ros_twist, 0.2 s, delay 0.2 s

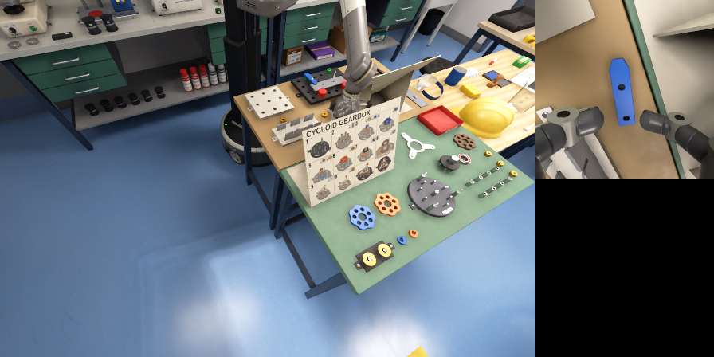R 707 -332 882, 3 -2 -100, 64 -77 4, 35, tips 0 -33 157, 30 120 161, 0 25 160, -30 124 157. Base. Camera 852 -1098 1588, -29 45 -84, 81 59 4

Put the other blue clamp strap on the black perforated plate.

twist: {linear: {x: 0.002, y: 0.002, z: -0.001}, angular: {x: -0.01, y: 0.00, z: 0.10}}
gripper: {position: 0.025}
thumb: {thumb_x: 0.000, thumb_y: 0.019, thumb_z: -0.002}
index: {index_x: 0.000, index_y: 0.000, index_z: 0.000}
middle: {middle_x: 0.000, middle_y: 0.000, middle_z: 0.000}
ring: {ring_x: 0.000, ring_y: 0.000, ring_z: 0.000}
cmd_vel: {linear: {x: 0.000, y: 0.000}, angular: {z: 0.00}}
